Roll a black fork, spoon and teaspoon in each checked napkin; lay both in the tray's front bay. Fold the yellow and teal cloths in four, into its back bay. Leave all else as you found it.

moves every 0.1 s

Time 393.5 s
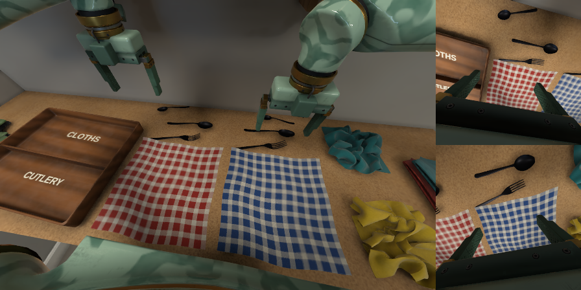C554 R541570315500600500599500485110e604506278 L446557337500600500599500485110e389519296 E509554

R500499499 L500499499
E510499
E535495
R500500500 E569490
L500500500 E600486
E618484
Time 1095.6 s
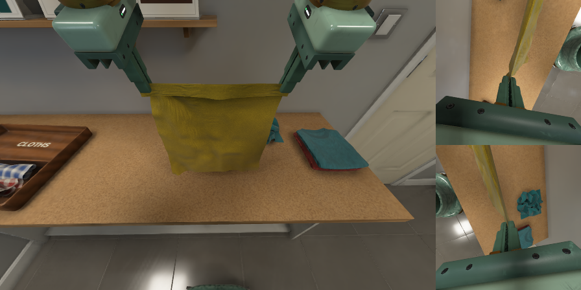C545 R533529320499594534498466594002e601495281 L466529318500594534502534406002e400492276 E500546

B501564502
B501565501
B501565501
B500565502
B500564502
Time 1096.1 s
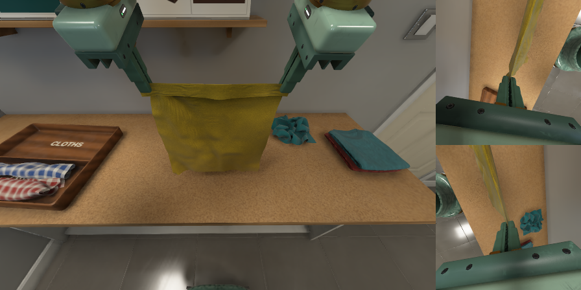C545 R533529320499594534498466594002e601495281 L466529319500594534502534406002e400492276 E500546

B500562501
B501558501
B501554501
B500549502
B500543501
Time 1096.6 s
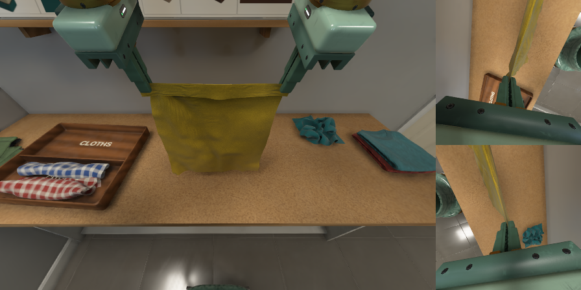C545 R533529320499594534498466594002e601495281 L467529319500594534502534406002e400492276 E500546

B500537501
B500530501
B500522501
B500514500
B500507500
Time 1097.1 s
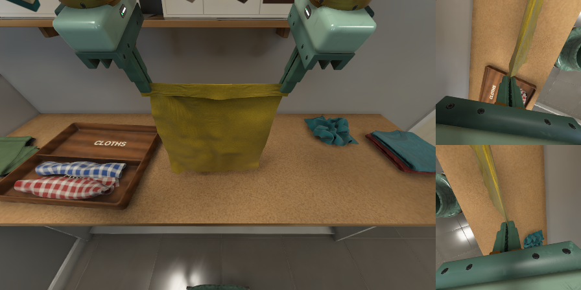C545 R533529320499594534498466594002e601495281 L467529319500594534502534406002e400492276 E500546

hold
hold
hold
hold
hold
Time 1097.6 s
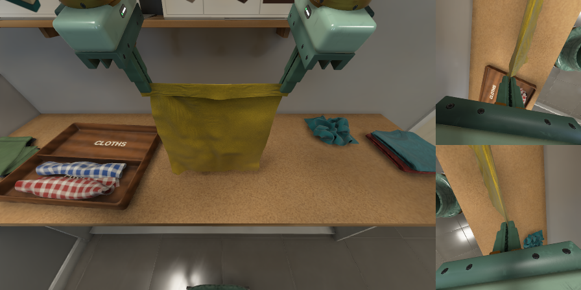C545 R533529320499594534498466594002e601495281 L466529319500594534502534406002e400492276 E500546

hold
hold
hold
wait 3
R500500491498501500500 L500500492498500500500
R500500482496501500500 L500500484496501500500
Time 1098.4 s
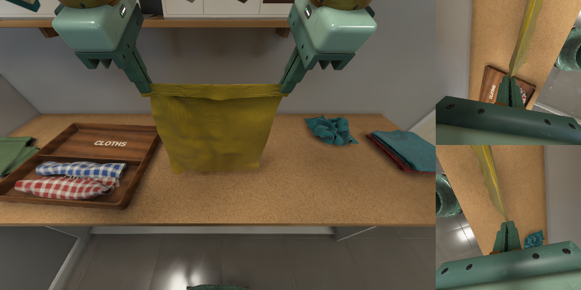C545 R533529318499594533498467594002e601495280 L467529318500594533502533406002e400492276 E500546

R500499477495501500500 L500499480495501500500
R500499476494501500500 L500499479494501500500
R500501476493501500500 L500501478493501500500
R500502475492501500500 L500502476493500500500
R500505474492501499500 L500505474492500500500
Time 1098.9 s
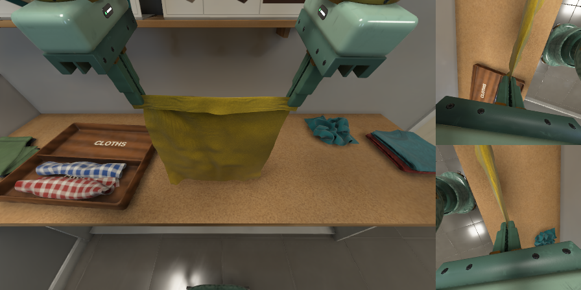C545 R532530306500597523500477597002e602491277 L467530307500597523500523403002e399490273 E500546

R500508475492500499500 L499508475492500500500
R500513488493500500500 L499513488494500500500
R500517502 L500517502496500500500
R500520513498500500500 L501520513
R500521518499500500500 L500521517499500500500
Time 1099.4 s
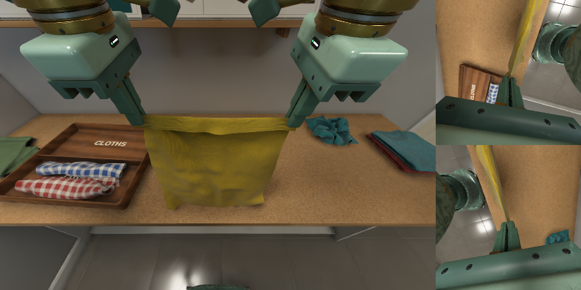C545 R532537303500599514500486599002e602494279 L467537303500599514500514401002e398492275 E500546

R500520519499500500500 L500521518499500500500
R500520519499500500500 L500520519499500500500
R500520519499500500500 L500520519498500500500
R500521519499500500500 L500520519
R500521519 L500521520
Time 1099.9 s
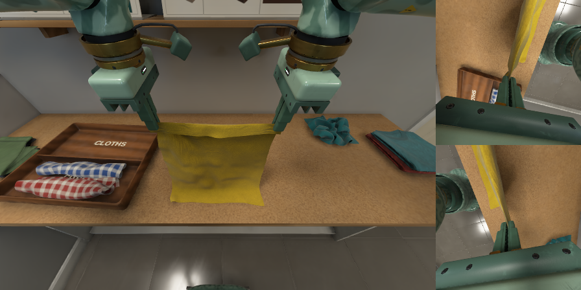C545 R532548313500599511500489599002e601502285 L467548313500599511500511401002e399500282 E500546

R501521519 L500521520
R501521520 L500522519
R500521520 L500522519501500500500
R500521520501500500500 L500522520
R500522520 L500521520
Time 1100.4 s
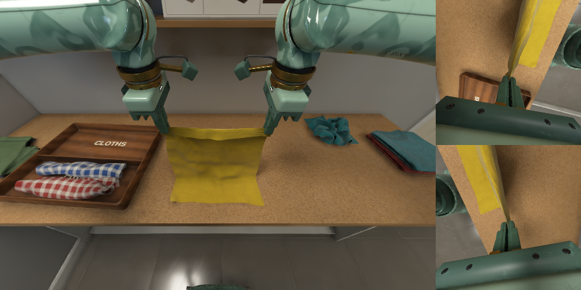C545 R532560324501599511500489599002e599511291 L467560324500599511500511401002e401509288 E500546

R500522520502500501500 L500521520501500500500
R500521520 L500521521502500500500
R501520520502500500500 L500521521502500500500
R500520521 L501520520502500500500
R500520521502500500500 L500520520502500500500
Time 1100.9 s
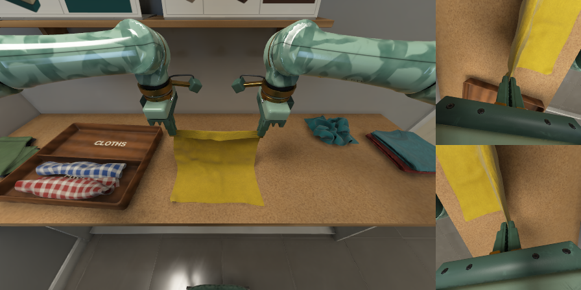C545 R532571335500599513500487599002e597520295 L467572335500599513500513401002e403518293 E500546

R501520521503500500500 L500519521503500500500
R500519521 L500519521
R500518521502500500500 L500518521502500500500
R500516521503501500500 L500517521503500500500
R500516521 L500516521503500500500
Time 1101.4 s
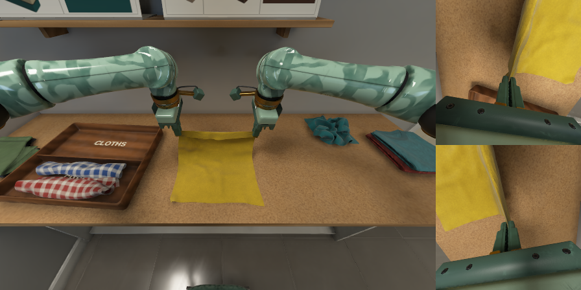C545 R532582346500599517500483599002e594528298 L467582346500599516500516401002e407526296 E500546

R500515521503500500500 L501514521503500500500
R501514521503500500500 L500514521503500500500
R501513520504500500500 L500513521504500500500
R500512520 L500512520504500500500
R500511520503500500500 L500511520503500500500
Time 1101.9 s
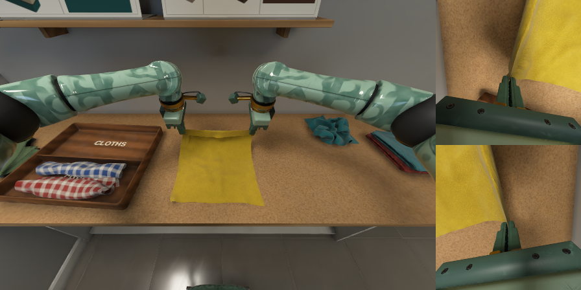C545 R533589357500598521500479598002e590535301 L467590357500598521500521402002e411532299 E500546

R500510520503500500500 L501510520503500500500
R501509520504500500500 L500509520503500500500
R500508520504500500500 L501507519504500500500
R500506519504500500500 L500506518
R500505517503500500500 L500505517503500500500
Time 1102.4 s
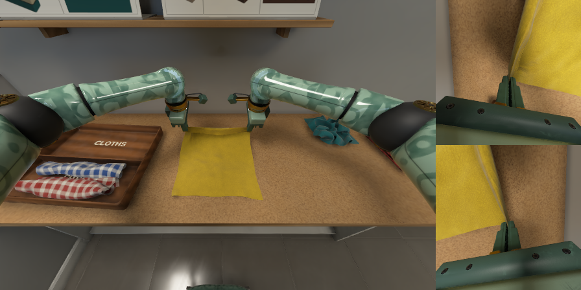C545 R533594367500597526500474597002e584540302 L467594367500597525500525403002e417537301 E500546

R500503510 L500503511
hold
R500498500
hold
hold
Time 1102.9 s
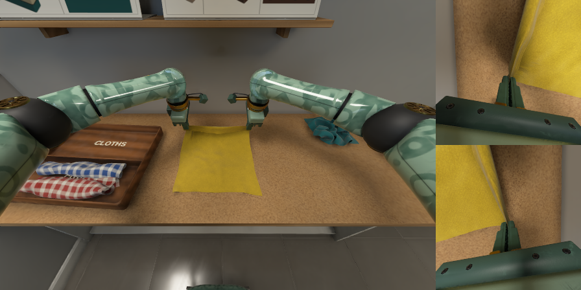C545 R533595371500596527500473596002e583540303 L467596370500596527500527404002e419538302 E500546

hold
hold
R500495494 L499494495
R500491490499500500500 L499490491499500499500
R500489487 L499488488
R500489487498500500500 L499490486498500500500
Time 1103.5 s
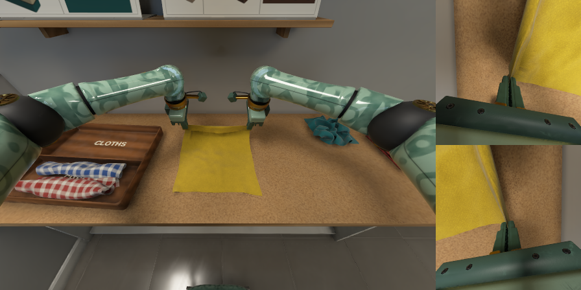C545 R533593367500596527500473596002e585539302 L467593368501596527500527404002e416536301 E500546

R500490486498500500500 L499490486498500500500
R499490484497500500500 L500490485498500500500
R500491482 L500490483498500500500
R500491481497500500500 L500491481497500500500
R500491480 L499491480497500500500
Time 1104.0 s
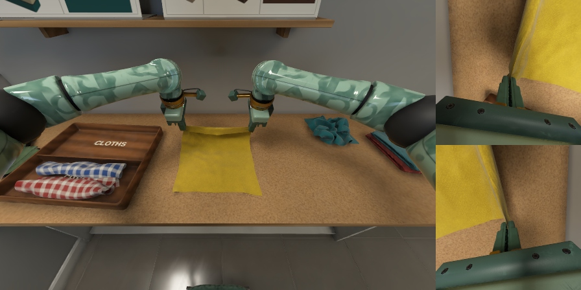C545 R532588359500597523500477597002e589535301 L467588360501597523500523403002e412532299 E500546

R500492480497500500500 L499493479497500500500
R500495479497500500500 L500495478497500500500
R500497478497501500500 L500497478497500501500
R500500477497500500500 L500500478497500500500
R500502477497500500500 L499502477498500500500
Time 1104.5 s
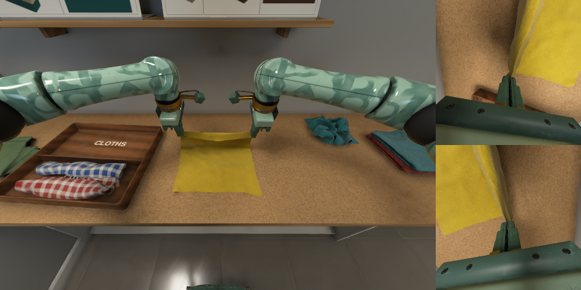C545 R532586348500598519500481598002e593532299 L467586349500598519500519402002e407529297 E500546

R500504477497500500500 L499504477498500500500
R500505477 L500505477497500500500
R500507477497500500500 L500507478497500500500
R500507478497500500500 L500508478497500500500
R500509480497500500500 L499509480497500500500
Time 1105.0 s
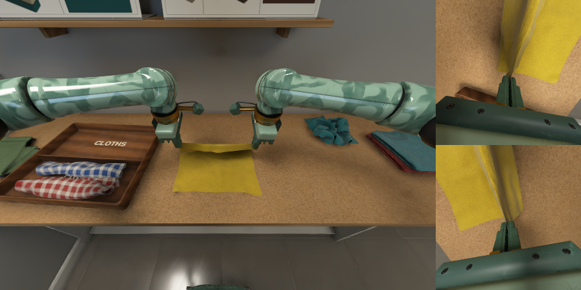C545 R532589337500599515500485599002e598532297 L466589337501599515500515401002e402530295 E500546

R500510481498500500500 L500510481497500500500
R500512482497500500500 L500512482
R500513483497500500500 L500513483498500500500
R499514484 L500513484497500500500
R499513485498500500500 L500513485
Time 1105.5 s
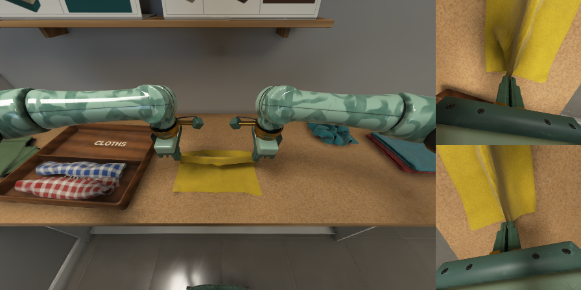C545 R532595328500599511500489599002e600535296 L467595328501599511500511401002e400532294 E500546

R500513485497500500500 L500513485498500500500
R500512486 L500513486498500500500
R500512487498500500500 L500512487497500500500
R500511488498500500500 L500511488
R500511489498500500500 L499511489498500500500
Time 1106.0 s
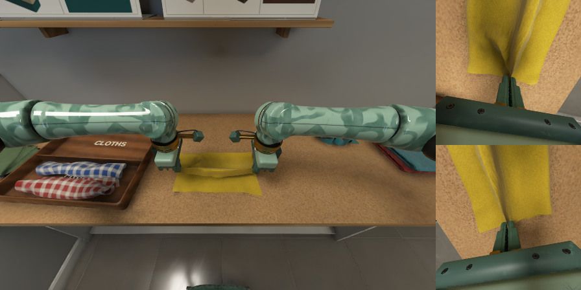C545 R532602322500600507500493600002e601539295 L467601322501600507500507400002e399536293 E500546

R500510490 L499510491
R500506494499500500500 L500506494499500500500
hold
hold
hold
hold
